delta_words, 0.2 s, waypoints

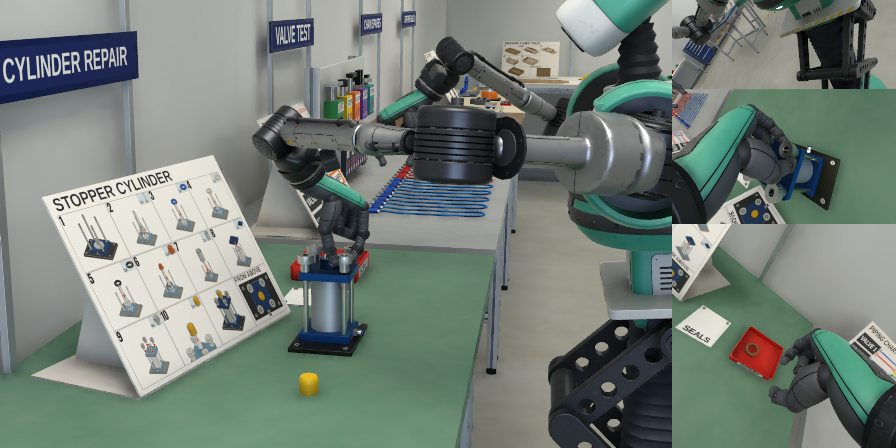R 116 294 1869, 0 100 0, -98 0 21, 22, tips 15 22 124, 15 73 126, 7 44 74, -10 40 66, -21 39 59. L 12 379 1463, -1 100 1, -82 0 -58, 9, tips 15 -30 124, 15 -64 125, 7 -45 62, -10 -43 56, -22 -42 51. Base. Camera 525, 0 22 98, 100 0 0

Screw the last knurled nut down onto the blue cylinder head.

R right 1 up 1 tipaway 0t500499500i500499500m500500500r500500499l500501499 L right 1 down 2 cw 35 close 9t501484495i503516494m500500500r500500500l501502502 B500500500
